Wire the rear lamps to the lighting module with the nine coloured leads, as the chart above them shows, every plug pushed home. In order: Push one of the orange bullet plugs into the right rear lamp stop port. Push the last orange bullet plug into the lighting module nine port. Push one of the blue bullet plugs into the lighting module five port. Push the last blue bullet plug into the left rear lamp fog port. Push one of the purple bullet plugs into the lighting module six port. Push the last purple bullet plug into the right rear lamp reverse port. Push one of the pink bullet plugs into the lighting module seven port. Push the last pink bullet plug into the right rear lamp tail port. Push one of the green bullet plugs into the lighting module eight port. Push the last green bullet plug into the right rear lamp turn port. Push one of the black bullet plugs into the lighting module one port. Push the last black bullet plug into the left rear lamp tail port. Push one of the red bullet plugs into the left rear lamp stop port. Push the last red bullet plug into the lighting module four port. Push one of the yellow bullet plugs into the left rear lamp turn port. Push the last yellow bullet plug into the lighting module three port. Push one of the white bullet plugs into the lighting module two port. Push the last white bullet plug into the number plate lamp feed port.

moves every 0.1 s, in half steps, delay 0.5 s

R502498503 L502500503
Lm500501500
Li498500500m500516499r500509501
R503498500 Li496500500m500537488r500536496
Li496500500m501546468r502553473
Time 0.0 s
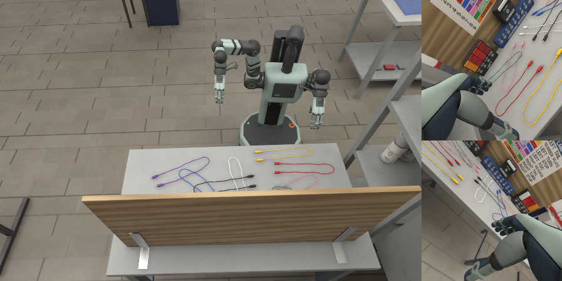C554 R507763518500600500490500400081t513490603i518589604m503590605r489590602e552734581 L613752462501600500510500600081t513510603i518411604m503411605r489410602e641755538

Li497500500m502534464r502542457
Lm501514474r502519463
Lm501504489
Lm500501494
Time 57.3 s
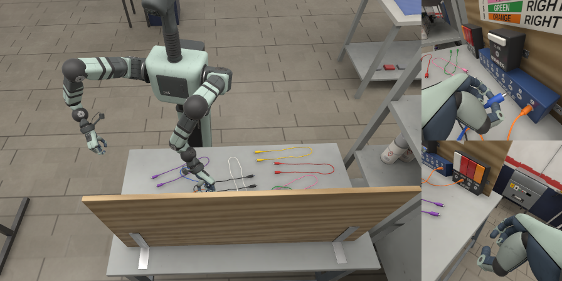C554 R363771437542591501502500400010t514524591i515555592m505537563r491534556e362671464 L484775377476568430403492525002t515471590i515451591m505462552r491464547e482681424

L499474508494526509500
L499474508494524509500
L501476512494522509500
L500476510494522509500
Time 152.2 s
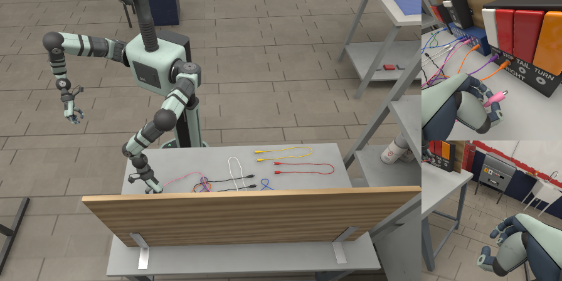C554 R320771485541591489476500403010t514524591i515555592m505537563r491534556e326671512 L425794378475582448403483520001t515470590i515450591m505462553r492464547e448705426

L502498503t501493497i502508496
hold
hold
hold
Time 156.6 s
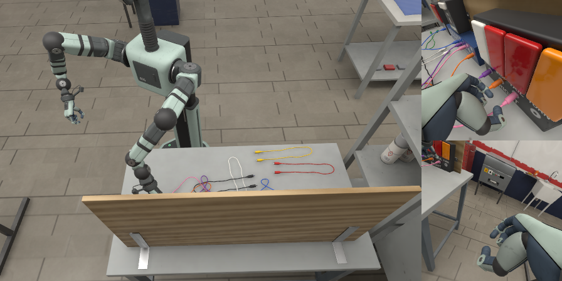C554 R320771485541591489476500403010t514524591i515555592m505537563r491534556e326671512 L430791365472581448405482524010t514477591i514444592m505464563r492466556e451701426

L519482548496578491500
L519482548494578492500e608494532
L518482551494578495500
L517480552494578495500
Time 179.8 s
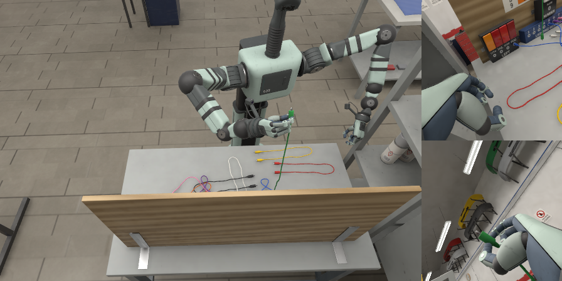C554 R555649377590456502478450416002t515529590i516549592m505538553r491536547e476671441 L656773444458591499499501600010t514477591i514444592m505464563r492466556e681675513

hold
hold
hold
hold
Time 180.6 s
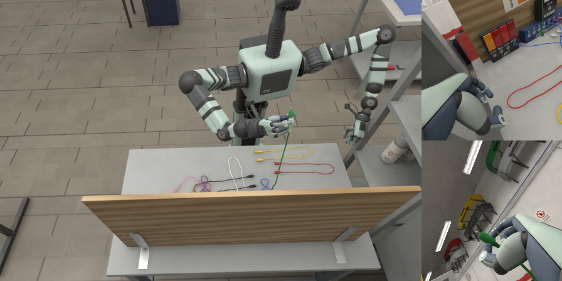C554 R555649377590456502478450416002t515529590i516549592m505538553r491536547e476671441 L656773444458591499498501600010t514477591i514444592m505464563r492466556e681675513

hold
hold
hold
hold
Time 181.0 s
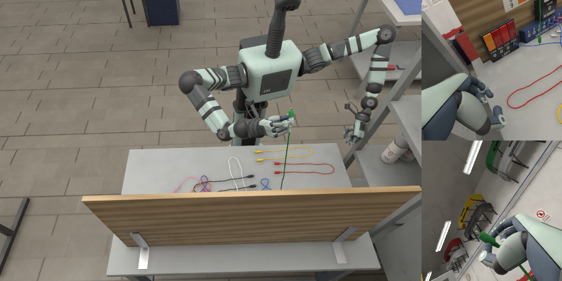C554 R555649377590456502478450416002t515529590i516549592m505538553r491536547e476671441 L656773444458591499498501600010t514477591i514444592m505464563r492466556e681675513

hold
hold
hold
hold
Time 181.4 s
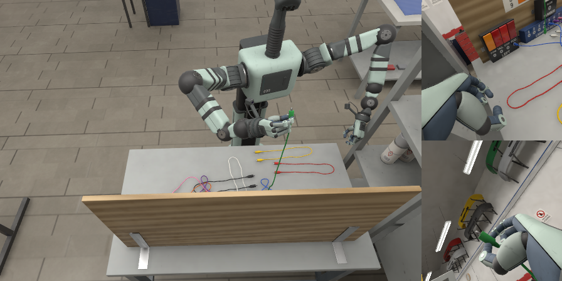C554 R555649377590456502478450416002t515529590i516549592m505538553r491536547e476671441 L656773444458591499498501600010t514477591i514444592m505464563r492466556e681675513

B501498495
B503493484
B505487468
B508481454
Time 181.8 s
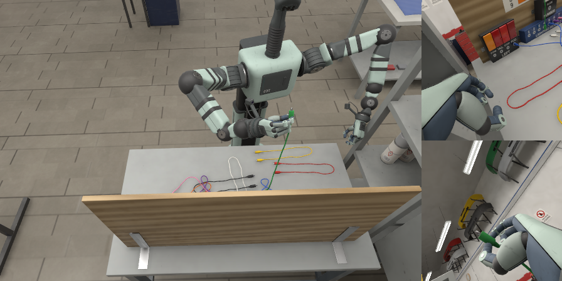C554 R555649377590456502478450416002t515529590i516549592m505538553r491536547e476671441 L656773444458591499498501600010t514477591i514444592m505464563r492466556e681675513

R491504494 L493498497
L507504507501500502500
hold
hold
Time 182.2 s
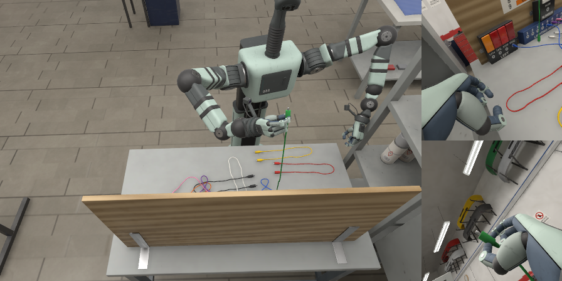C554 R551648377590457500476450417002t515529590i516549592m505538553r491536547e473671442 L653773441458591500501501600010t514477591i514444592m505464563r492466556e680675511

hold
hold
L497500500
hold
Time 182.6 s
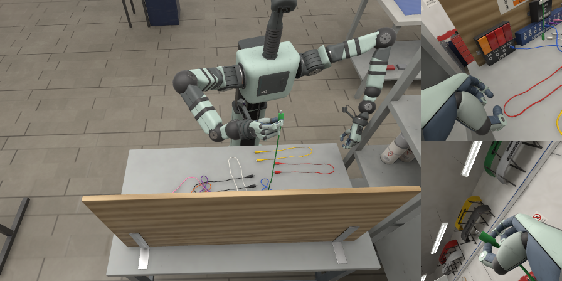C554 R549649376590457499475450417002t515529590i516549592m505538553r491536547e471670442 L651773440457591501502500600010t514477591i514444592m505464563r492466556e679675508

hold
hold
hold
hold
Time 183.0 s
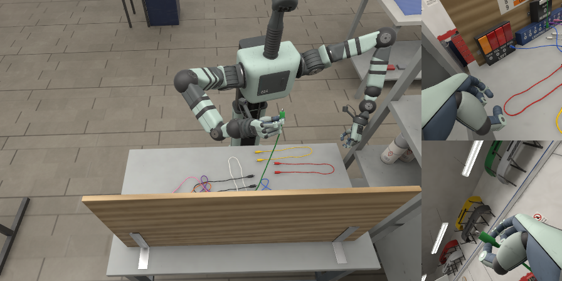C554 R548649376590456499475450417002t515529590i516549592m505538553r491536547e471671442 L651773440458591501502500600010t514477591i514444592m505464563r492466556e679675508

hold
hold
hold
hold
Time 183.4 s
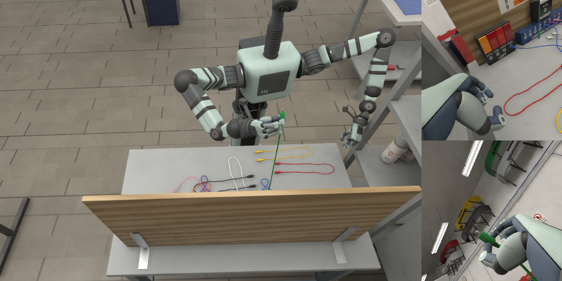C554 R548649376590456499475450417002t515529590i516549592m505538553r491536547e471671442 L651773440458591501502500600010t514477591i514444592m505464563r492466556e679675508

hold
hold
hold
hold
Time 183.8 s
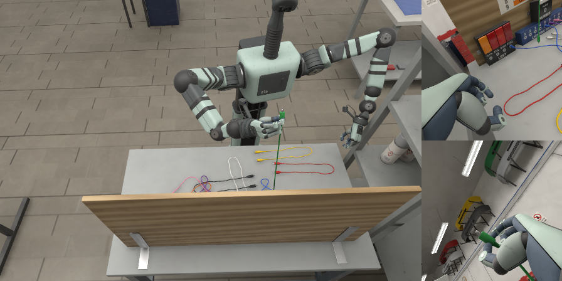C554 R548649376590456499475450417002t515529590i516549592m505538553r491536547e471671442 L651773440458591501502500600010t514477591i514444592m505464563r492466556e679675508

hold
hold
hold
hold
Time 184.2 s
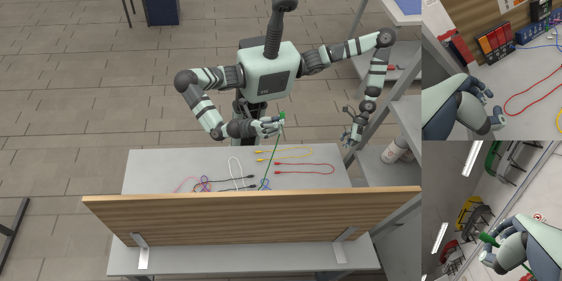C554 R548649376590456499475450417002t515529590i516549592m505538553r491536547e471671442 L651773440458591501502500600010t514477591i514444592m505464563r492466556e679675508

hold
hold
hold
hold
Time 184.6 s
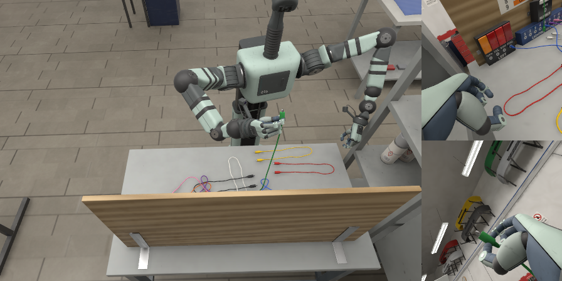C554 R548649376590456499475450417002t515529590i516549592m505538553r491536547e471671442 L651773440458591501502500600010t514477591i514444592m505464563r492466556e679675508

hold
hold
hold
hold
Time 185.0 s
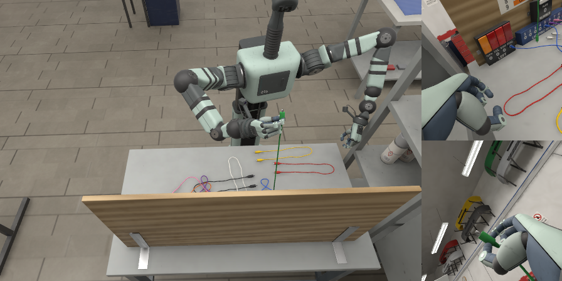C554 R548649376590456499475450417002t515529590i516549592m505538553r491536547e471671442 L651773440458591501502500600010t514477591i514444592m505464563r492466556e679675508

hold
hold
hold
hold
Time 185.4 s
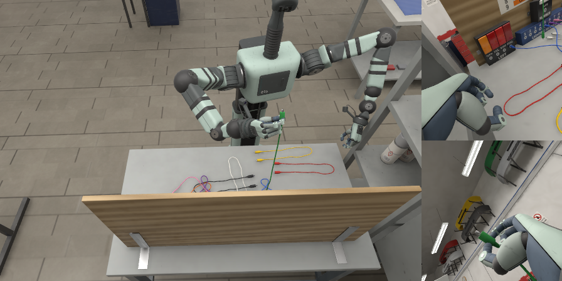C554 R548649376590456499475450417002t515529590i516549592m505538553r491536547e471671442 L651773440458591501502500600010t514477591i514444592m505464563r492466556e679675508

hold
hold
hold
hold
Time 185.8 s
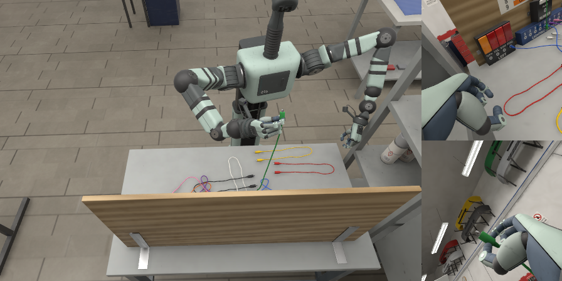C554 R548649376590456499475450417002t515529590i516549592m505538553r491536547e471671442 L651773440458591501502500600010t514477591i514444592m505464563r492466556e679675508

hold
hold
hold
hold
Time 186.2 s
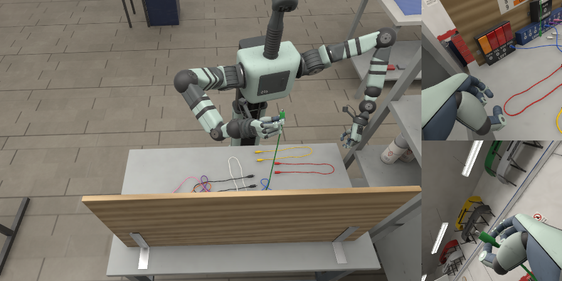C554 R548649376590456499475450417002t515529590i516549592m505538553r491536547e471671442 L651773440458591501502500600010t514477591i514444592m505464563r492466556e679675508

hold
hold
B499497498
B495486493
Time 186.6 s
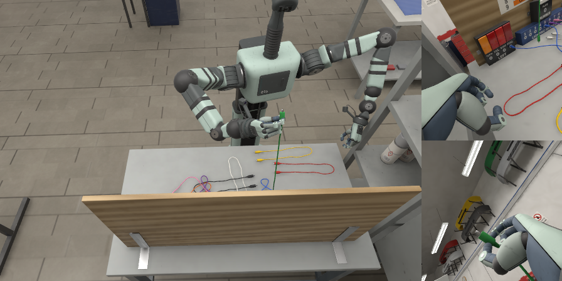C554 R548649376590456499475450417002t515529590i516549592m505538553r491536547e471671442 L651773440458591501502500600010t514477591i514444592m505464563r492466556e679675508

B490470485
B486457479
B484451475
B484453476
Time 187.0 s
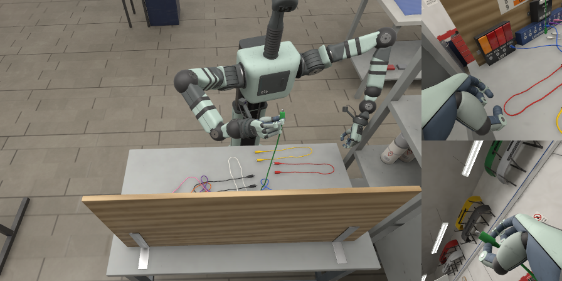C554 R548649376590456499475450417002t515529590i516549592m505538553r491536547e471671443 L651773440458591501502500600010t514477591i514444592m505464563r492466556e679675508

B487462481
B492478489
B499493492
B507499484
